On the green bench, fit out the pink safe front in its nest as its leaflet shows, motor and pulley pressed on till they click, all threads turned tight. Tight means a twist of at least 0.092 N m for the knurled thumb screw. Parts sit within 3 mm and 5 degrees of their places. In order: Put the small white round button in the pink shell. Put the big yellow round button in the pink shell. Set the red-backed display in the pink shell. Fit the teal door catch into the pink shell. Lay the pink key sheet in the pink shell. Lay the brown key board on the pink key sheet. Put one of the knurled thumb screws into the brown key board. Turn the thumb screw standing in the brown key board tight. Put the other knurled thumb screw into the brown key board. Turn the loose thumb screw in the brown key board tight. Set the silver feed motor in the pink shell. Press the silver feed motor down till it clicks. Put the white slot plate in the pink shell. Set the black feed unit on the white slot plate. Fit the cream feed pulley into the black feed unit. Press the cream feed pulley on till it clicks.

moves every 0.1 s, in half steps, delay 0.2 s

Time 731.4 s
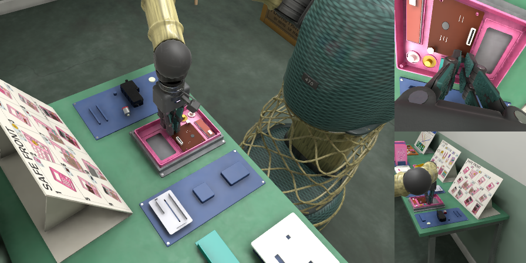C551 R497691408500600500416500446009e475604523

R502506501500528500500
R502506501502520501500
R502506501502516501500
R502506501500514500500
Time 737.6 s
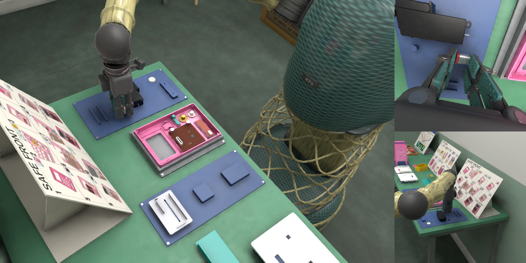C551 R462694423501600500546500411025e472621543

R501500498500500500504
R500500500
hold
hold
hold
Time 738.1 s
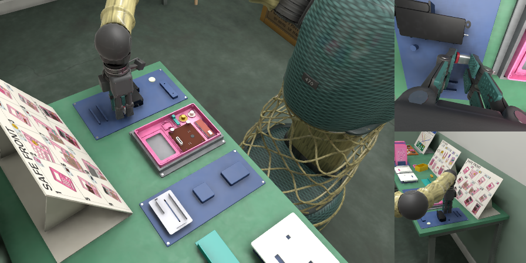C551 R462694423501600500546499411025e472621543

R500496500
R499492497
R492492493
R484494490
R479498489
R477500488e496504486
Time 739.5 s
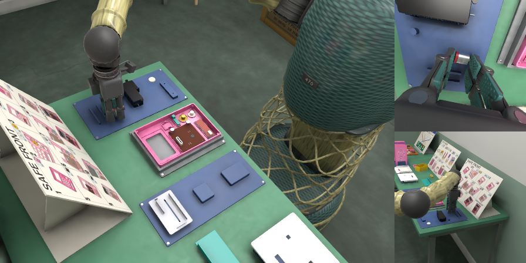C551 R456694420500600500546500411036e471622539

R500494500
R504490501
R516492508
R527494513
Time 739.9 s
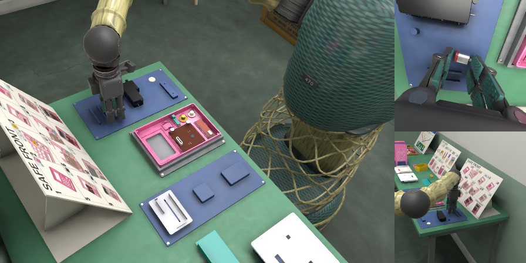C551 R456693420500600500546500411035e472621539

R531498515
R528500512
R517500506e501504509
Re499506502
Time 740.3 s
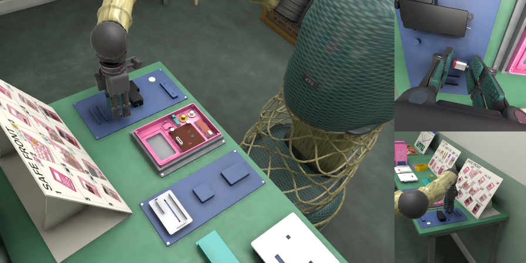C551 R462692423500600500546500411035e473621543

hold
R500500500
hold
R502504501
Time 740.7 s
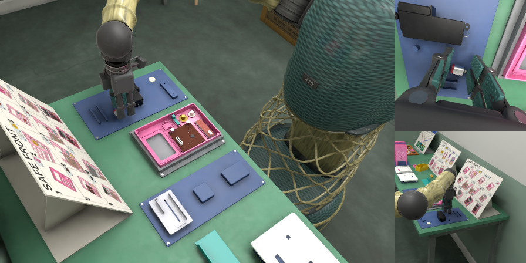C551 R462692423500600500546500411035e473621543

R500510500500498500493
R500508500
hold
hold
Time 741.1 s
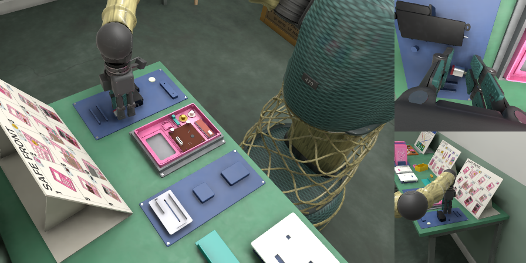C551 R462694423500600500546500411028e472622543

R502500501502500501488
hold
hold
hold
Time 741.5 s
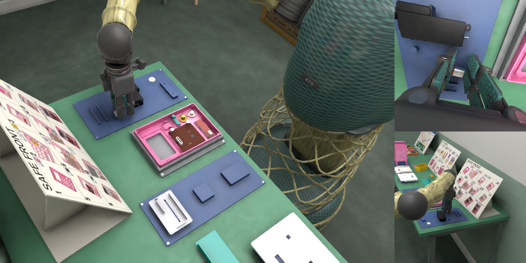C551 R463694424500600500546500411024e472621543

hold
R501500498500500500490
hold
hold
R500486500
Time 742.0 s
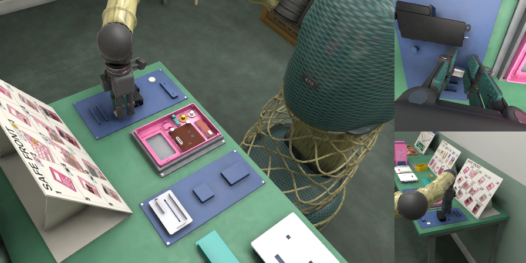C551 R463694423500600500546500411024e472621543

R503472499500502500500
R512460496500514500500
R525460487500528500500e503482492
R546472477500552500500e502480482
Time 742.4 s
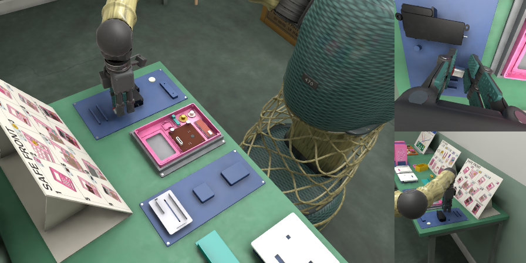C551 R463689423500600500542500409024e473619543

R565486469500574500500e501474471
R575490466500584500500e503468465
R575490466500586500500e504466463
R575494466501586498500e505466460
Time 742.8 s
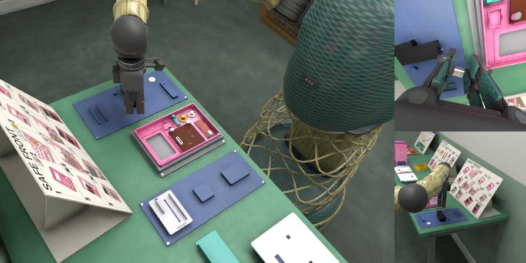C551 R476684418500600500494500400024e474613538

R573494466501586498500e507462460
R570496467500582500500e508464458
R565502471500576500500e507470460
R542514481498552499500
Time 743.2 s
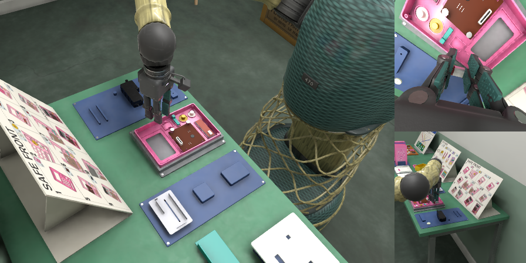C551 R492683411500600500436500423024e475605529

R520524490498526499500
R508518496
hold
hold
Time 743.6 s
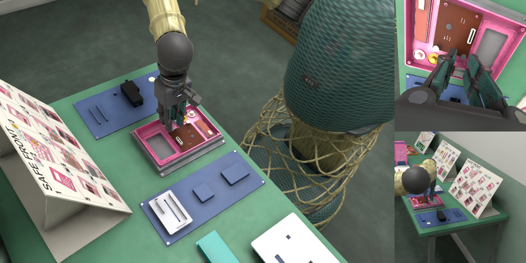C551 R498687408500600499419500441024e476603524

hold
R497506501
R497510501503502499500
R500512500
R501510498500500500500
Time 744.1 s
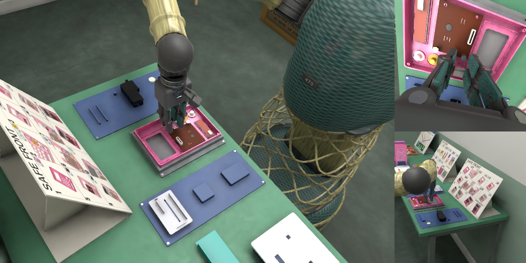C551 R498688408500600500419500441024e476604524

R500508500
R500508500
R500510500
R500508500
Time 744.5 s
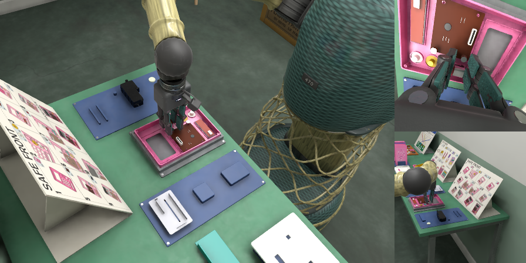C551 R498690408500600500419500442024e475604524

R500510500
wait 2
R500502500
R500494500500500500500e499502502
R500494500500500500500e499502502
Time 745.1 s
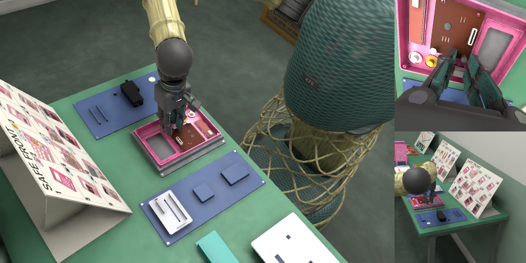C551 R498690408500600500419500442024e475604524

R503496499e498504499
R503502499e498504499
R500506500
R500508500
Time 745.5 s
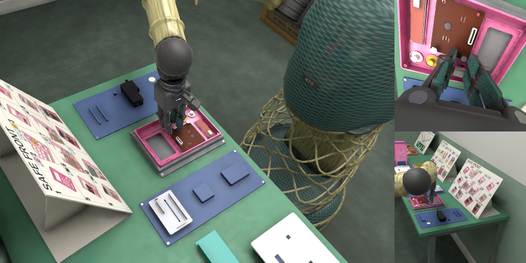C551 R498689408500600500419500442024e475605524

R500508500
hold
R500508500501498498500
hold
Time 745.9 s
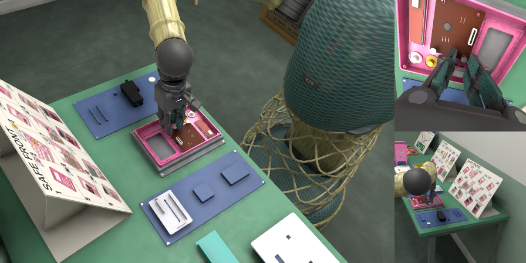C551 R498690408499600500419499442024e475605524

hold
R500500500500500500500
hold
hold
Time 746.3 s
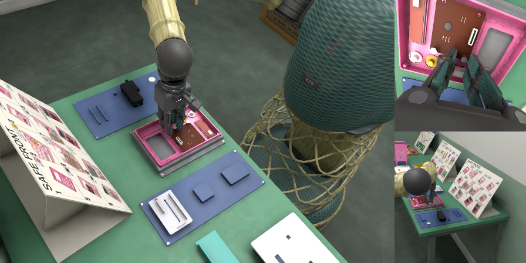C551 R498690408499600500419500441024e475605524

hold
R500500500500500500510
hold
hold
hold
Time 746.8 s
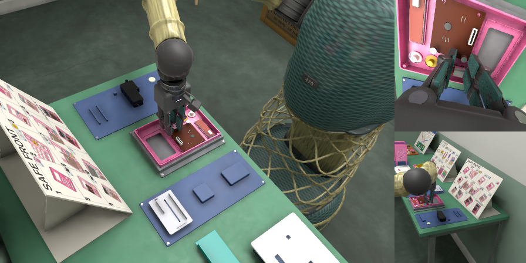C551 R498690408500600500419500441034e475605524

hold
R503496499
R503490499499500497466
R503488499492500493500
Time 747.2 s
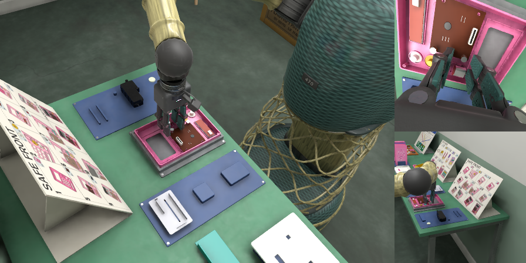C551 R498690408500600500419500441034e475605524

R500492500483502488500
R499494502480502485500
R500494500478500484500
R501498498484500490500e495530540
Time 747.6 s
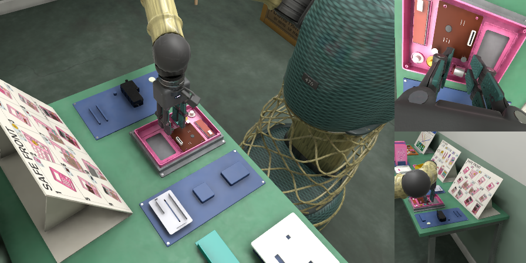C551 R498688408506600492419500442034e475608531

R500504500493500496500
R501508498
R501510498
R502514501
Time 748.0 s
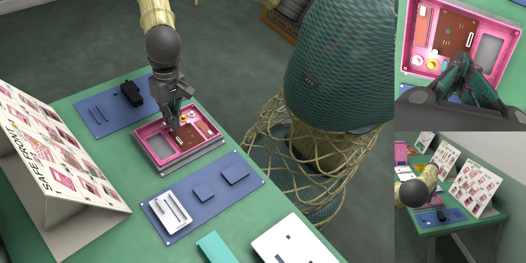C551 R498688408512598483419500442000e474612536

R500520500
R500526500
R500532500
R500532500
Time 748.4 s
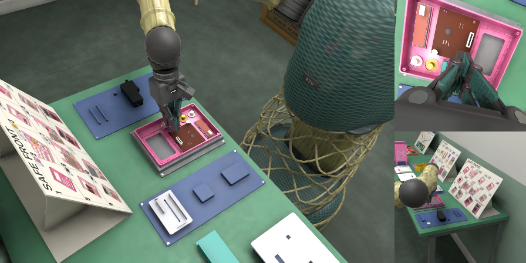C551 R498689408512598483419499442000e474612536

hold
R500532500
hold
hold
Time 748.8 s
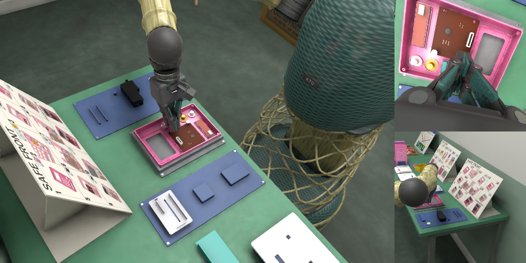C551 R498689408510598483419499442000e474612535

R500536500
R500540500
R500542500
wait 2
R500546500
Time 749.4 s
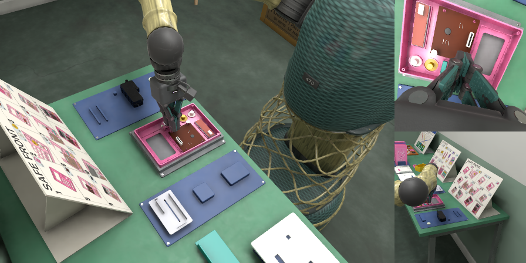C551 R498689408509598484419498442000e474611535

R500548500
R500550500
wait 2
R500524500e494524506
R500502500e497516509
R500490500
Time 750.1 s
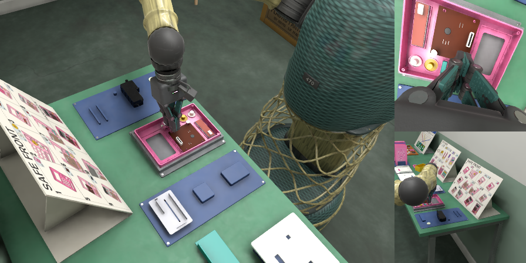C551 R498689408509598484419498442000e474611535

R500484500
R503486499
hold
R500500500
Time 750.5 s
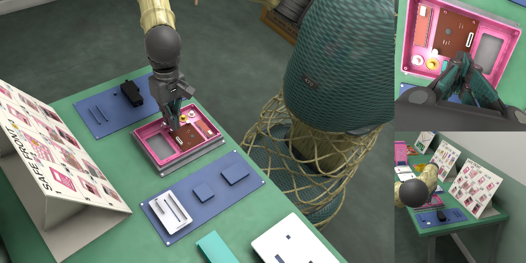C551 R498686408512598483419500442000e474612536

hold
R500500500501500503533
R502502501504500512500
R504506499509500524500
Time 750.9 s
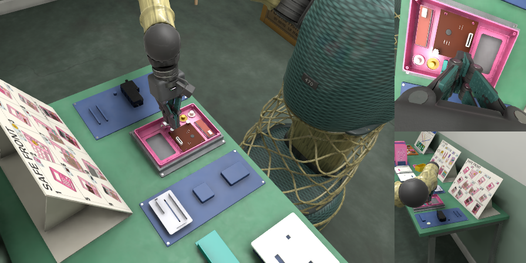C551 R498686408512598483419500442000e474611536

R504506499513500532500
R504506499511500529500e508464458
R502508501507500517500
R500512500
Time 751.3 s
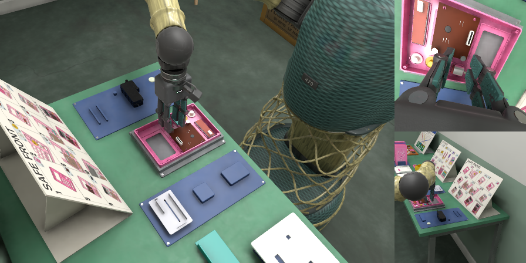C551 R498687408495599490420489441033e476603529

R498514499
R501512498
R501506498
R500504500
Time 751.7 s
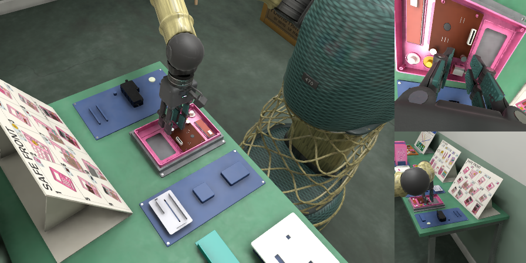C551 R498690408490599492420487441033e476603527

R500502500502500501495
hold
hold
hold
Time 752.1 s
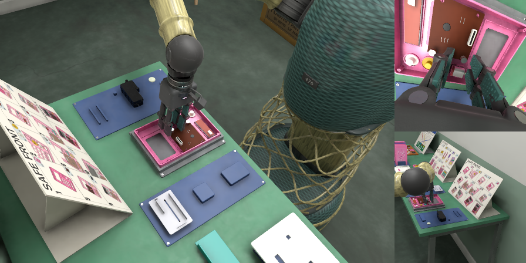C551 R498690408490599492420487441028e476603526

R500500500500500500488
hold
hold
hold
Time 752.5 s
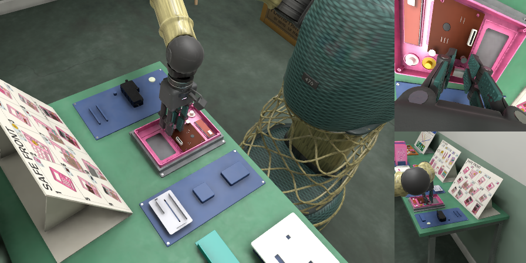C551 R498690408490599492420487441024e476603526

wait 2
R500498500501500496500
R500494500504500493500
R501494498508502488500
R499494497511504485500
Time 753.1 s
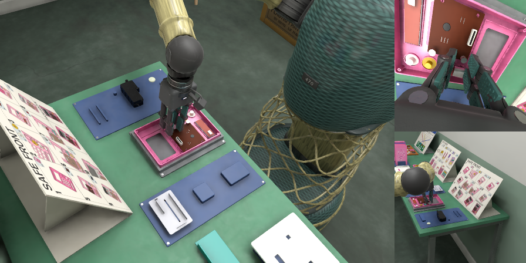C551 R498690408492599493420489441024e476603526

R499496497508502488500
hold
R502500501
hold
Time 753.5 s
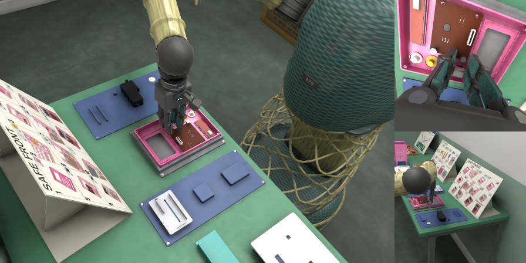C551 R498689408500600499419500442024e475604524

hold
hold
R500500500
R500502500
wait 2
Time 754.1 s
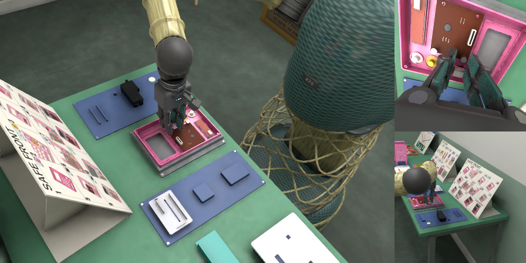C551 R498689408500600499419499442024e475604524

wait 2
R502502501501498498500
R502504501
R500504500
R500504500e498508499
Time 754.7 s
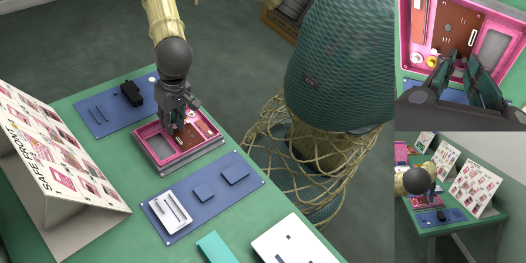C551 R498690408501600499419500441024e475604524

Re497508501
R501506498
R501508498
hold
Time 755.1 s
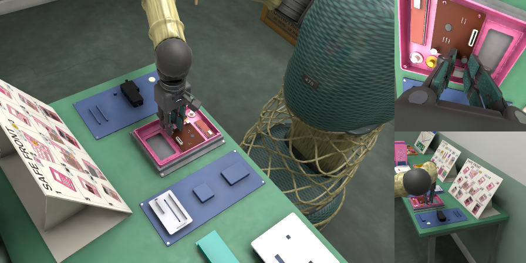C551 R498690408501600500419501441024e475605524

R500504500
hold
hold
R500500500
hold
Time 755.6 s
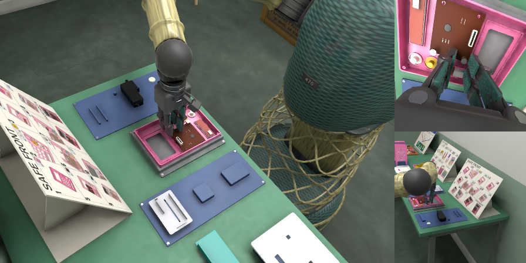C551 R498691408501600500419500441024e475605524

hold
hold
R501500498500500500510
hold
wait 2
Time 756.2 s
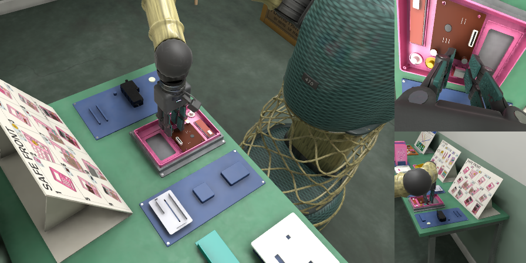C551 R498691408501600499419500441034e475605524

R500496500
R500490500
R502486501496500499466
R499488502488500492500
